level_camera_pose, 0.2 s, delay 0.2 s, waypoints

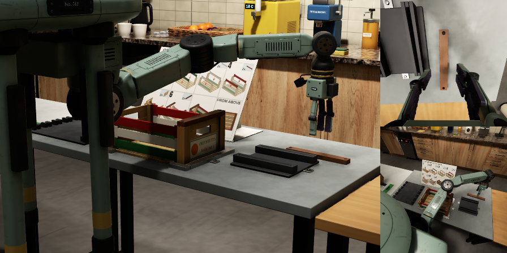R 381 438 1806, 0 100 0, 64 0 77, 56. Base. Camera 522, 0 24 97, 100 -1 0
R595609701500600500564500577056 B500500500

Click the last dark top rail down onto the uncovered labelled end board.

R595620702500600500564500577056
